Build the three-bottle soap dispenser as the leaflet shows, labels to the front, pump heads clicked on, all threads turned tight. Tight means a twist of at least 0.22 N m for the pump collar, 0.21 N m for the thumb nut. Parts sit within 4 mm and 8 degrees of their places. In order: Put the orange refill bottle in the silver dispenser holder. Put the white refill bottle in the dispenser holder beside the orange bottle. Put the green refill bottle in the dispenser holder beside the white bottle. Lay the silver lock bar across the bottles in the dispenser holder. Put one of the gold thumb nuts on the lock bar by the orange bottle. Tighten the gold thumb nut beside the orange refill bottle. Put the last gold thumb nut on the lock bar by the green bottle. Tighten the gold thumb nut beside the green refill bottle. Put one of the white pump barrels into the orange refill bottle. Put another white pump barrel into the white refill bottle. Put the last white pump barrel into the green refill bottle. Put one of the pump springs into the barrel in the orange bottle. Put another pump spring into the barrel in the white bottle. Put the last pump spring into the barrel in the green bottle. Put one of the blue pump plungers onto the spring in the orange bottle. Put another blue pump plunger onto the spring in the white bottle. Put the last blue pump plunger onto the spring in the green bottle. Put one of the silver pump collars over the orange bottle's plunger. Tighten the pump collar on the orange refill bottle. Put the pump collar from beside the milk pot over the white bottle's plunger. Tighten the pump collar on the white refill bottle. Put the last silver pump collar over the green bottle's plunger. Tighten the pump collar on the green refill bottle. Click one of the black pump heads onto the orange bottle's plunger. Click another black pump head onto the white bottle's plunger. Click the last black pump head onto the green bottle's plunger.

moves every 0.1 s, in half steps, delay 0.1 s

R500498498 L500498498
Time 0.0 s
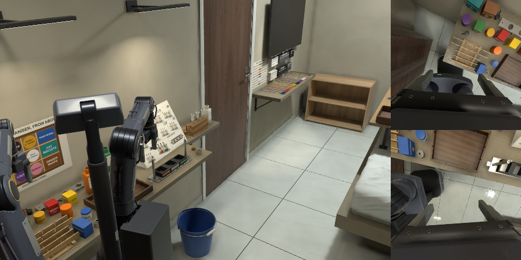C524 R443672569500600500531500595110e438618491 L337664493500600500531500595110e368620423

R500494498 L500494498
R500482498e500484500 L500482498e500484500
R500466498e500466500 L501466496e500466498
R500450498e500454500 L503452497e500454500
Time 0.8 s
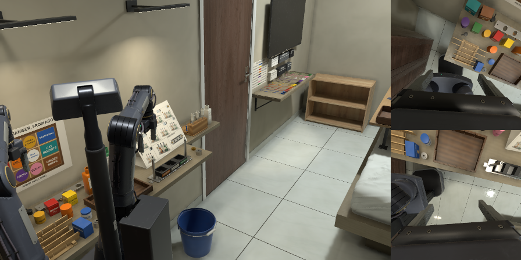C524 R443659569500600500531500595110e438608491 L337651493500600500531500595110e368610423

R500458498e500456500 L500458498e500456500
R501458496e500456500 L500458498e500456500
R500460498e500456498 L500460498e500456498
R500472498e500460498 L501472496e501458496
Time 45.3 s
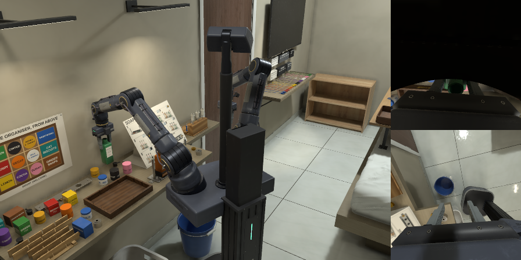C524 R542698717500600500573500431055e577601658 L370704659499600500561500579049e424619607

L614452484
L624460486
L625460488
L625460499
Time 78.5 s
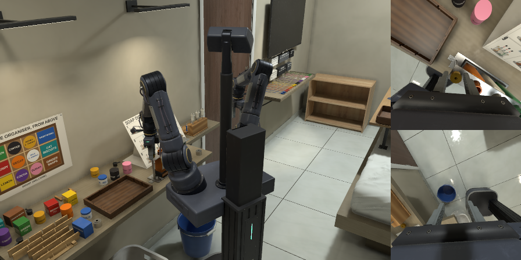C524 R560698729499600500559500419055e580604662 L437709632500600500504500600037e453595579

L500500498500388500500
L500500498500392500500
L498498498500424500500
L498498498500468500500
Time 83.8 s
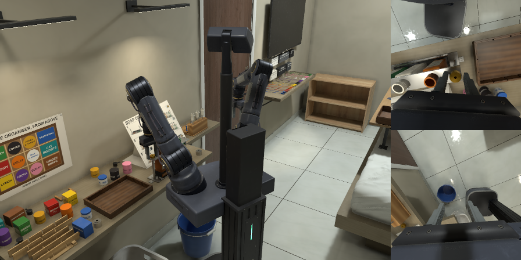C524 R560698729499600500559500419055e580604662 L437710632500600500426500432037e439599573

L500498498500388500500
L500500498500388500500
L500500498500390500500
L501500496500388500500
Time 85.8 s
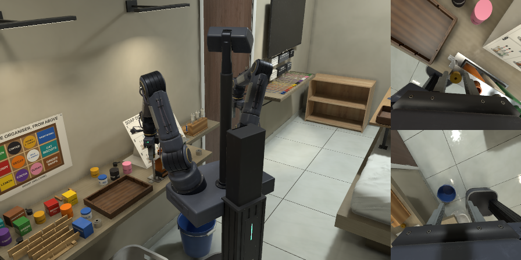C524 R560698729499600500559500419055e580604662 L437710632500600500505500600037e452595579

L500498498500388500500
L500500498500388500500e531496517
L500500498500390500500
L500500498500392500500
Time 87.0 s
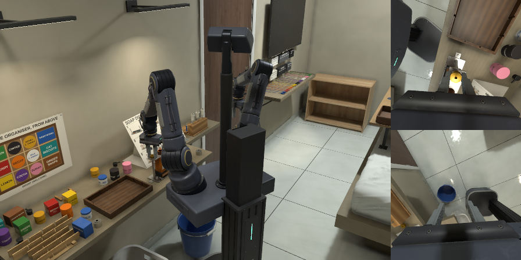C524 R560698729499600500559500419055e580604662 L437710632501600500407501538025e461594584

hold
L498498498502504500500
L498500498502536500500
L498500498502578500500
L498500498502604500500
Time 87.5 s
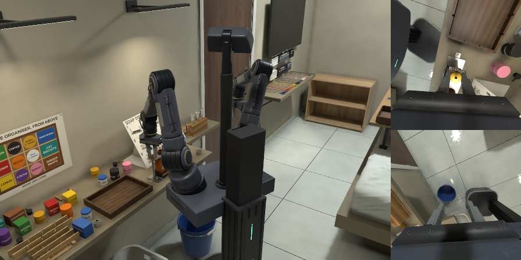C524 R560698729499600500559500419055e580604662 L437710632501600500411501546025e461594584

L498500498502608500500
L498500498502612500500
L498500498502612500500
L498500498502610500500
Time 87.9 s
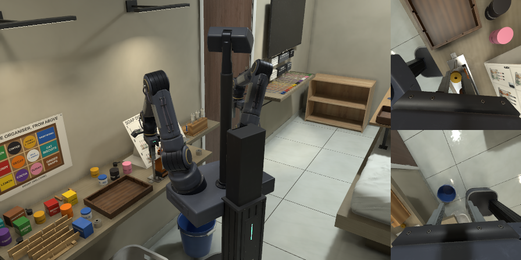C524 R560698729499600500559500419055e580604662 L437710632500600500467500594025e455595581

L498500498502610500500
L498500498502610500500
L498500498502610498500
L498500500502614498500
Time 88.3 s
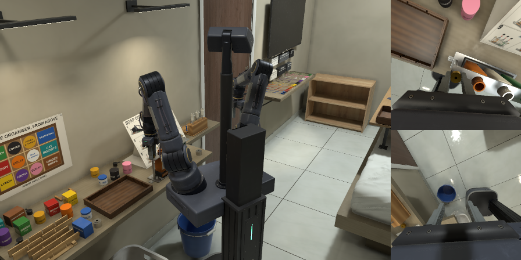C524 R560698729499600500559500419055e580604662 L437710632500600500543500590025e451595579

L498500500502612500500
L498500500502614500500
L498500500502612500500
L498500500502612498500
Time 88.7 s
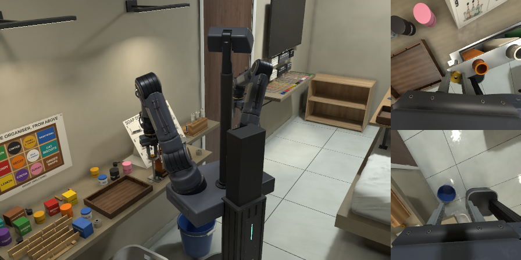C524 R560698729499600500559500419055e580604662 L437710632500600500594500533025e447596577

L498500500500610498500
L498500498500612500500
L498500498502612500500
L498500498500612498500
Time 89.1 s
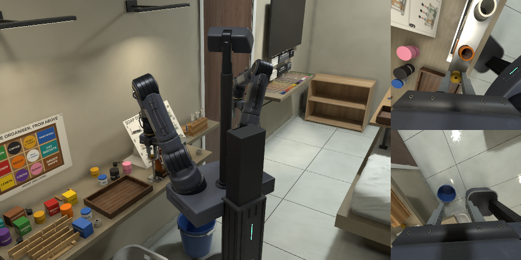C524 R560698729499600500559500419055e580604662 L437710632500600500590500456025e444597576

L498500498500614498500
L498500498500614500500
L498500498500614500500
L498500498500610500500
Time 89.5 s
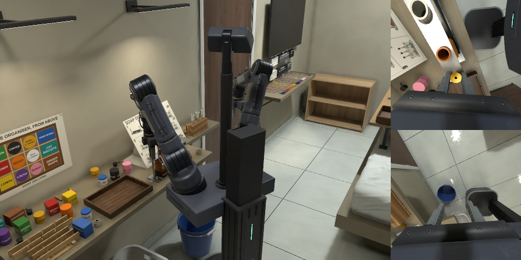C524 R560698729499600500559500419055e580604662 L437710632500600500531500405025e442598575

L498500498500610498500
L498500498500610498500e494502499
L498500498500614500500
L498500498502612500500
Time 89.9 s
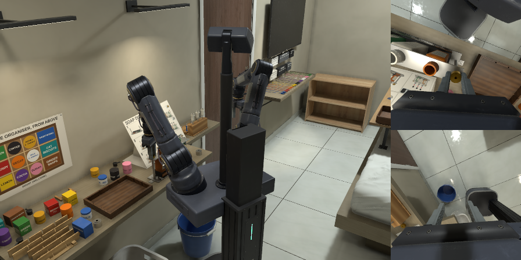C524 R560698729499600500559500419055e580604662 L437710632500600500455500411025e440599574

L498500498502608500500
L498500498502574500500
L498500498502534500500
hold
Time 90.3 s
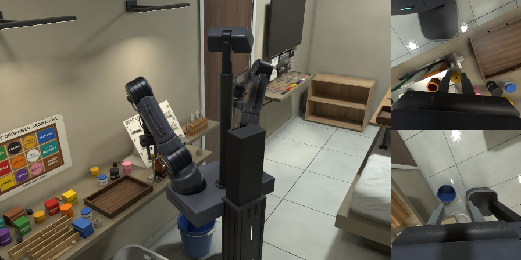C524 R560698729499600500559500419055e580604662 L437710632500600500408500461025e438599573

hold
L498500498500498500512
hold
hold
L498500498502500500500
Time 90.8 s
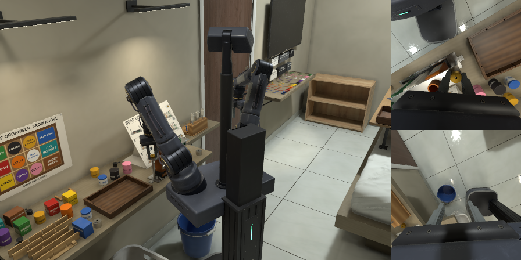C524 R560698729499600500559500419055e580604662 L437710632500600500407500464025e438600573

L500498498502496500500
L500498498500464500500
L500498498500422500500
L502500498500398500500
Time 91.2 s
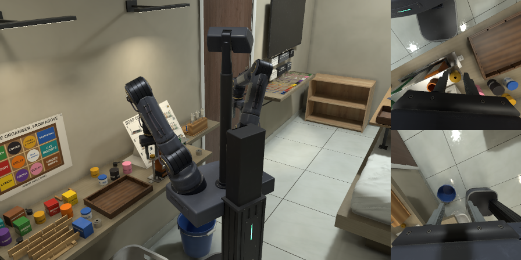C524 R560698729499600500559500419055e580604662 L437710632500600500410500456037e438599573

L501500496500390500500
L501500496500388500500
L500498498500390500500
L500498498500388500500
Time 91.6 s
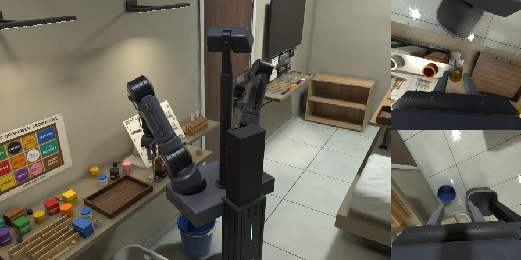C524 R560698729499600500559500419055e580604662 L437710632500600500464500407037e440599574

L500500498500390500500
L500500498500388500500
L500500498500390500500
L500498498500390500500
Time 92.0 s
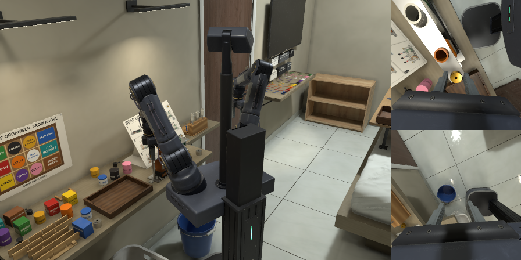C524 R560698729499600500559500419055e580604662 L437710632500600500541500409037e442598575

L500498498500388500500
L500498498500388500500
L500500498500388500500e518494510
L500500498500388500500
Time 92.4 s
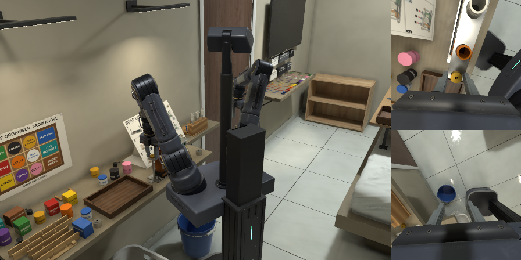C524 R560698729499600500559500419055e580604662 L437710632500600500593500464037e444597576

L500500498500390500500
L498498498500388500500
L499498496500390500500
L500498498500388500500
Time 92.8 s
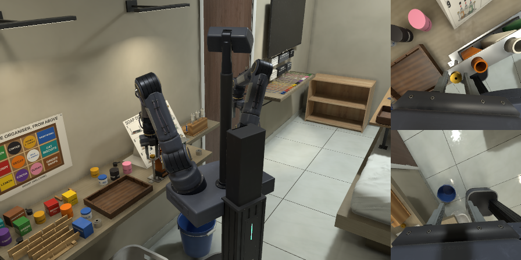C524 R560698729499600500559500419055e580604662 L437710632500600500592500540037e448596577

L500500498500388500500
L500500498500388500500
L501500496500388500500
L500500498500390500500
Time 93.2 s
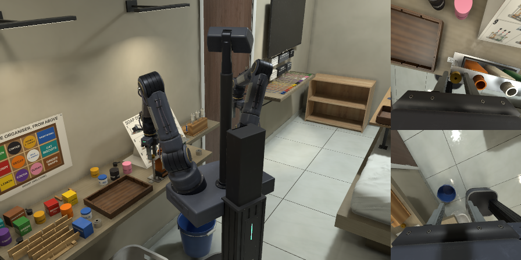C524 R560698729499600500559500419055e580604662 L437710632500600500536500593037e451595579

L500498498500388500500
L498498498500388500500
L500498498500388500500e532496515
L500500498500390500500
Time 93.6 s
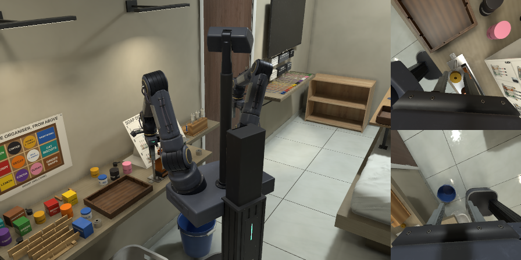C524 R560698729499600500559500419055e580604662 L437710632500600500459500591037e455595581

L500500498500390500500
L498500498500426500500
L498498498500468500500
hold
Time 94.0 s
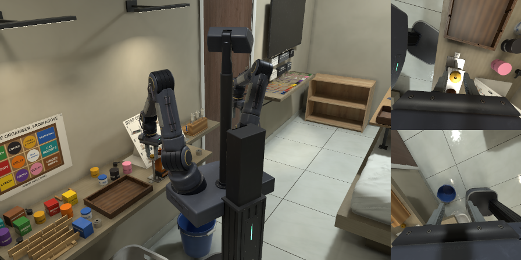C524 R560698729499600500559500419055e580604662 L437710632501600500410501543037e461594584

L501500496502500500463
L501500496
hold
hold
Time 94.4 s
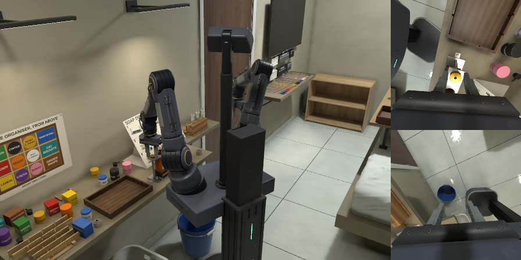C524 R560698729499600500559500419055e580604662 L437710632501600501408500540031e461594584

hold
hold
L498498500500504502500
L498498498500536502500
L498500498500578500500
